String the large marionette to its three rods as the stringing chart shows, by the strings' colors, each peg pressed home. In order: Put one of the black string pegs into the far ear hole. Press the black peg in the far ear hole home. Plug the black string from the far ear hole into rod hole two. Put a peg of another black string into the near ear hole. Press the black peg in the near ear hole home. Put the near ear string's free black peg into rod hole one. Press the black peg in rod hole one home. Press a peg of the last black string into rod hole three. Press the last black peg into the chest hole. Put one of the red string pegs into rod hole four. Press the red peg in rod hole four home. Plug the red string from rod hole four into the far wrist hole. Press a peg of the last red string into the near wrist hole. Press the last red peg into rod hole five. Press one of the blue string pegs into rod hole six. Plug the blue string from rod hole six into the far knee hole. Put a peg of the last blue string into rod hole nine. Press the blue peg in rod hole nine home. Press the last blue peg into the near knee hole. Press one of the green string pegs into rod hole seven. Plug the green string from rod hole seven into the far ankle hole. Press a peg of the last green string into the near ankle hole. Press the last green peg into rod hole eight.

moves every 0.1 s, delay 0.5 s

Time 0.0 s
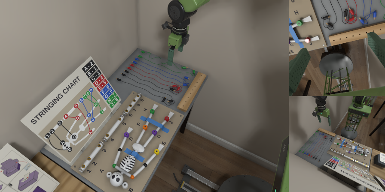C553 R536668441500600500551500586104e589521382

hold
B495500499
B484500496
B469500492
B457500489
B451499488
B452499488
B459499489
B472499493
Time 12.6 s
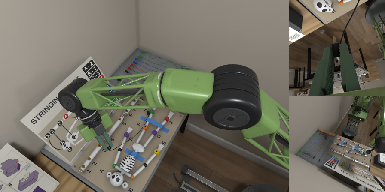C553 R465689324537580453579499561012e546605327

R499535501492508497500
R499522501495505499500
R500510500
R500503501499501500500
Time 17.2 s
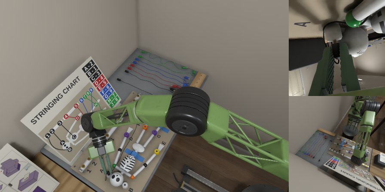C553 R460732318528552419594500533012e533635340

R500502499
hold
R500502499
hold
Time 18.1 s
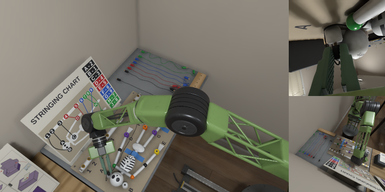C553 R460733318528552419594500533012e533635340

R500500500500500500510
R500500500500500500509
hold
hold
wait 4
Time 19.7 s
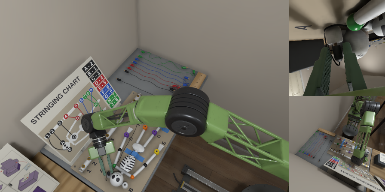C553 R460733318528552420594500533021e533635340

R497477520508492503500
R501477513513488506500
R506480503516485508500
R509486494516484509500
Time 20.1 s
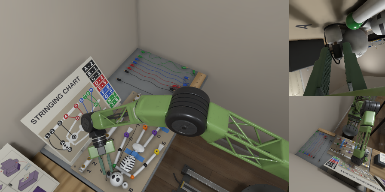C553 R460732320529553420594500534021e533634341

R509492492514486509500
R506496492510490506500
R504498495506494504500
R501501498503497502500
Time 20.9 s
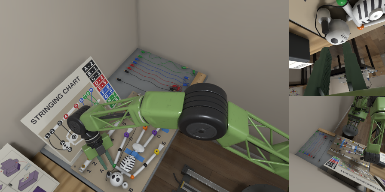C553 R463720322537580453579500562021e539616328

R501500505 B500500503
R502500512500502500500 B500500507
R503500519500503500500 B500500511
R505500525500503500500 B500500515
R505500529500503500500 B500500518
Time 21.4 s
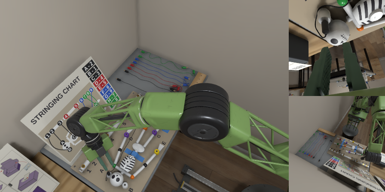C553 R463720322537581454578500563021e539615327

R506500531500504500500 B500500519
R506500531500504500500 B500500519
R506500529500503500500 B500500518
R504500525500503500500 B500500516
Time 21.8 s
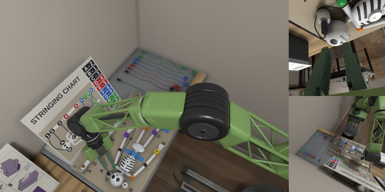C553 R463720323536581454578500562021e539615327

R503500520 B500500513
R502500512500501500500 B500500508
R501500505500501500500
hold
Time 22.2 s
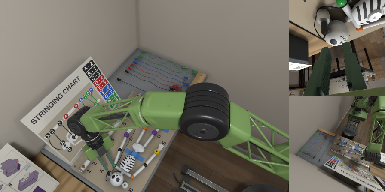C553 R463720322536581454578500562021e539615327

R500500500
hold
hold
hold
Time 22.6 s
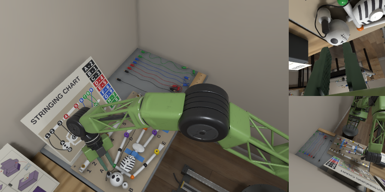C553 R463720322537581454578500563021e539615326

R499502499502497502500
R499503498505494505500
R498505496510489509500
R497506497513485513500
R495508498514483515500
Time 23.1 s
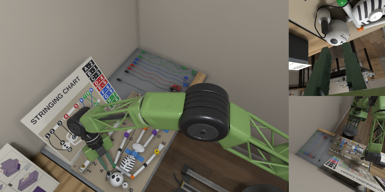C553 R463720322536581454578500562021e539615327

R496507501513483515500
R497507501509487512500
R498505501505492508500
R498504501503496503500
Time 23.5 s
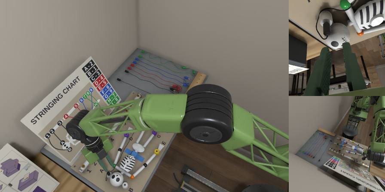C553 R462722321533589467570501572021e541609320

R499501500501499501500
hold
hold
R500500499500500500479
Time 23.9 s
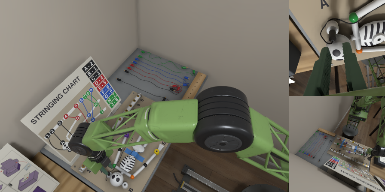C553 R461725321519597487553501585021e545601313

hold
hold
hold
R500501500
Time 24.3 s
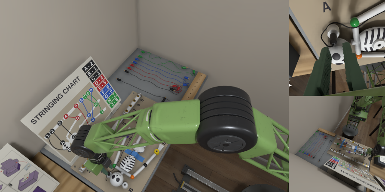C553 R460725322518598489551500586021e545601313

R500506500
R500511500
R500513500
R500512500
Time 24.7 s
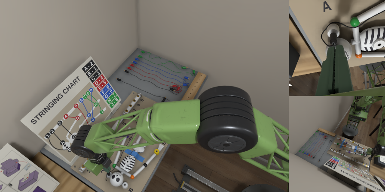C553 R460725321518598489551500586000e545601313

R500511500
R500511500
R500512500
R501512500
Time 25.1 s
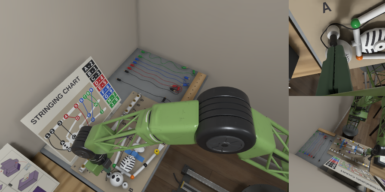C553 R460729321518598489551500586000e544603313

R501513500
R501510500
R501503499
R501497499
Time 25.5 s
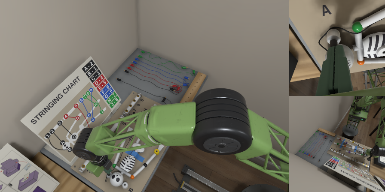C553 R460731321517598489551501586000e543604313

R501492499
R500490500
R500492500
hold
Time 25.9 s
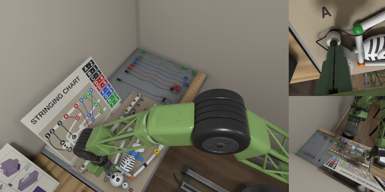C553 R460732322517598489551501586000e543604313

hold
R500492501501501500521
R500483504501504501500
R501474514502510504500
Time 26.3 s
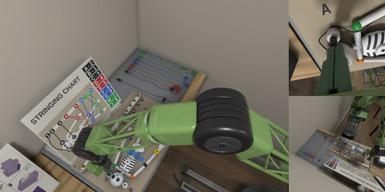C553 R460728321518598489551500586000e544602313

R502471527504517506500
R504471538507522507500
R504478546508525508500
R505481550509527507500
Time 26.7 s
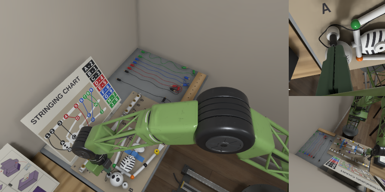C553 R460726322517598490552500585003e546600313

R506481553510527506500
R507482554511526505500
R508483556511525504500
R509486555511525503500
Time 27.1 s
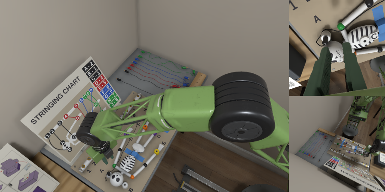C553 R462714335506600494573500568021e555590319

R509490556512526502500
R511494555512526501500
R512500554512526500500
R512506549512524498500
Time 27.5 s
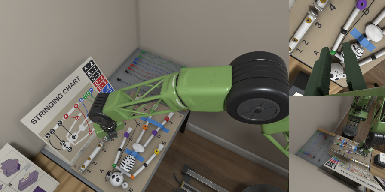C553 R464706358497600508594500533021e562584326

R511510542511522498500
R508511528508516498500
R505509516505510498500
R502506507
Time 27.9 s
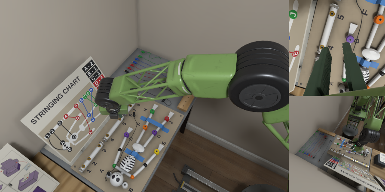C553 R469702382501597525600500495021e563586334

hold
R500500500500500500500
hold
hold
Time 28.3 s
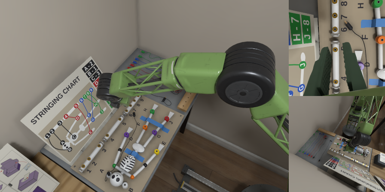C553 R473706398512593536594500466021e559592339

hold
R503505501501498500500
R506511502502495499500
R511521504504490499500
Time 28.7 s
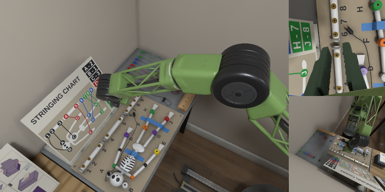C553 R473707399514592536593500464021e559593339

R514529507505485499500
R516531509507481498500
R515530509508478499500
R512530506508478500500
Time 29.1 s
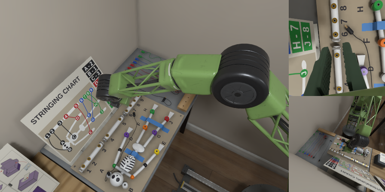C553 R474708399513592538594500466021e559593339

R509529505508481500500
R505526502505487500500
R503520501502493500500
R501511501
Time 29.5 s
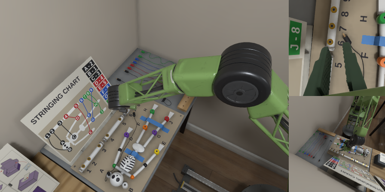C553 R480721403505588548599500490021e560591340

hold
hold
hold
R500506500502500501500
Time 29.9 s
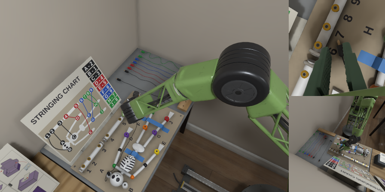C553 R484733405492583555599500515021e559593341

R500511501503500501500
R500514501
R500512501501500500500
R500509501501500500500
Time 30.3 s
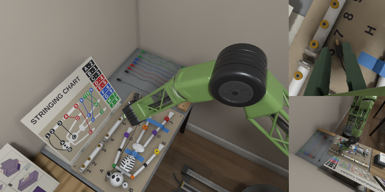C553 R484734405491583556599500516021e558594341

R500506500
R500502500
hold
hold
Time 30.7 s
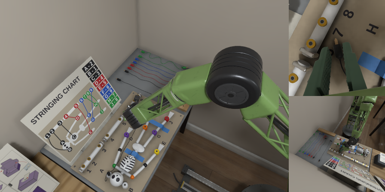C553 R484739405491581558599500516021e556598342

R500500500500500500479
hold
hold
hold
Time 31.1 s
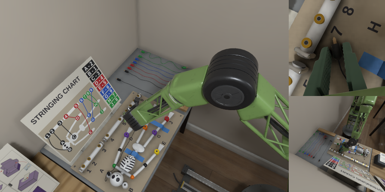C553 R484741405491581558599500516021e555599342

hold
hold
hold
hold
R500494499499501500500
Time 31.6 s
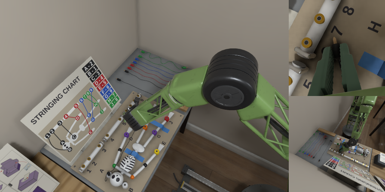C553 R484741405491581558599500516012e555599342

R499487497497502500500
R498480491493504499500
R497479485490505498500
R495480480487507499500
R493484477485508499500
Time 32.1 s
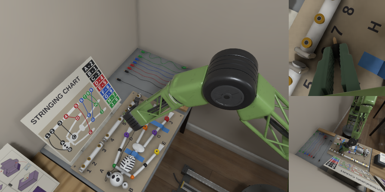C553 R484741405491581558599500515012e555598342

R490486474484508499500
R488487470482509500500
R485487467481511501500
R480487464479512502500
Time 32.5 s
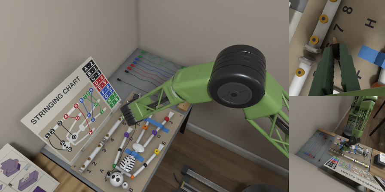C553 R483732400496587549600500509012e559593340

R475487460477512503500
R470489459475513505500
R466490458475514506500
R464492459475514507500
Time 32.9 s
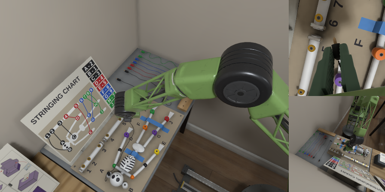C553 R478726388501596526600500495012e560591339

R462494460475514508500
R461497462476514510500
R460501463476514511500
R462503466477514512500
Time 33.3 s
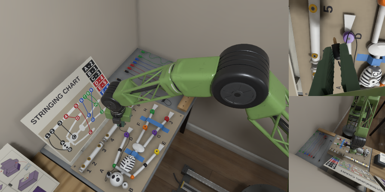C553 R466721370498600492597501477012e557595340

R464507470478513513500
R468511474481513513500
R472515478483512512500
R480516485487509509500
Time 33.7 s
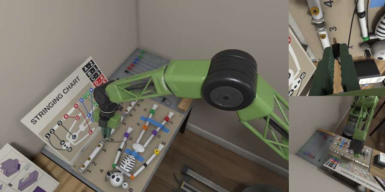C553 R450718353481590460590500457012e553602342

R489516493492506506500
R497512497496503503500
hold
hold
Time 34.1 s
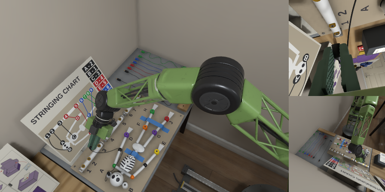C553 R434721340457569442580500441012e548610343

hold
hold
hold
hold
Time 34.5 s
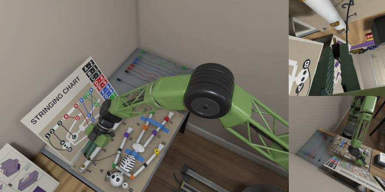C553 R430727337447558438576500435012e545614344

R502505500
R504509499
R504510499
R502509499
R500509500
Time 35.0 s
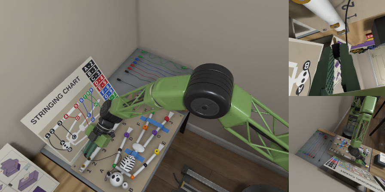C553 R430727337447559438576500435012e545614344

R500508500
R500508500
R499510500
R499509499
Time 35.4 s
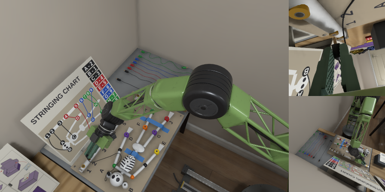C553 R432730336447559439576500435012e544615345

R499510499
hold
hold
R500503500
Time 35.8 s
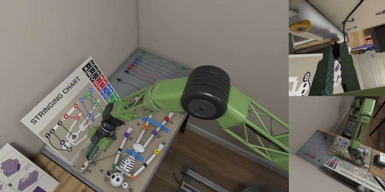C553 R432732336447558438576500435012e544617345

R500501500
R500500500
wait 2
R500500500500500500510
R500500500500500500509
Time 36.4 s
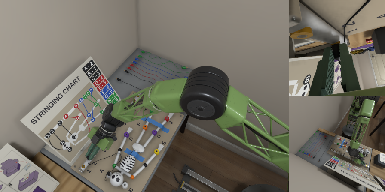C553 R432734336447558438576500435012e543617345

hold
hold
hold
hold
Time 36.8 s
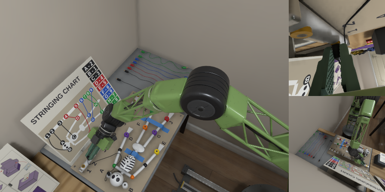C553 R432734336447559439576500435014e543617345

R504496505500499500500
R510490512501498499500
R519483523504494497500
R526480532507490495500
R531480542510486493500
R534482547513483492500
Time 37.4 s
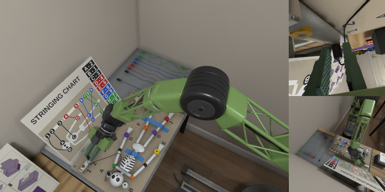C553 R432733336447559438576500435021e544617345

R533486550515481492500
R532488552517480492500
R529490555518479493500
R527490556518479495500
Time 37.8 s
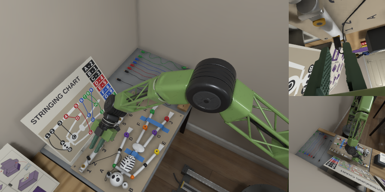C553 R441726348457566438583501444021e550611352

R524492557518479496500
R521493559519479497500
R516495562519479499500
R513496563519479501500
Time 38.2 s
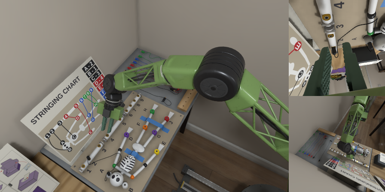C553 R455720370482583447595501470021e555609359

R509498565518480502500
R506500566518480503500
R503505566517480505500
R501508566516481506500
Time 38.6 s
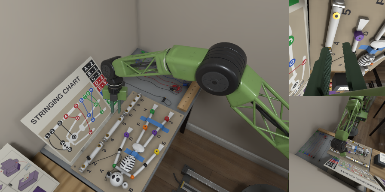C553 R465716396500595469600500501021e557610364

R499512566516481507500
R498514565516481508500
R498516563515482509500
R498520562514482510500
